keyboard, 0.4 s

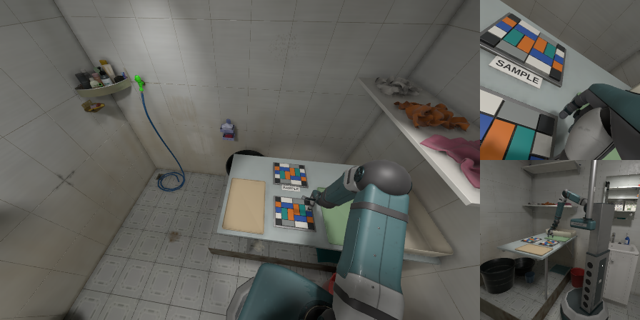R 407 859 433, -9 99 -7, 47 11 88, 49, tips 15 3 124, 15 91 126, 6 43 73. Base. Camera 1790, 0 74 67, 100 0 0

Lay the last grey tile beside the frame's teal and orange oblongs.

> d51 r29 s62 i2 e5 l3
